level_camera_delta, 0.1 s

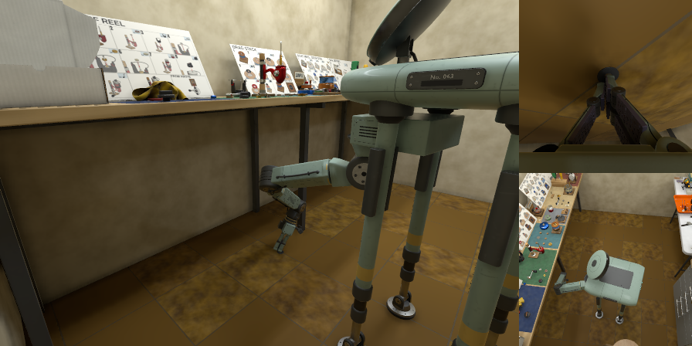R 84 779 1175, -42 89 -19, 8 -17 -98, 0. Base. Camera 802, -1 30 95, 100 2 0

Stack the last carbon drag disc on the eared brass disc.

R524502513501500499505 B500500500
